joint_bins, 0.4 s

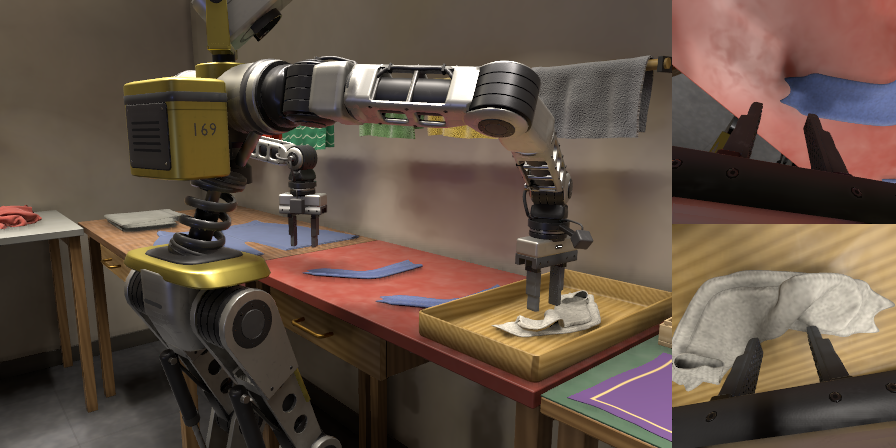R joints 78 80 -108 89 -92 60 -63, 368 -485 805, 0 0 -100, -96 29 0, 48. L joints 74 38 -99 119 -111 81 -73, 333 108 842, 0 0 -100, 38 -92 0, 45. Torso joints 424. Base. Camera -580 -852 1130, 72 67 -18, 68 -73 -2

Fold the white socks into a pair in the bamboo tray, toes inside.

114 161 123 181 99 113 203 130 128 128 128 128 128 128 128 105 128 128 128 128
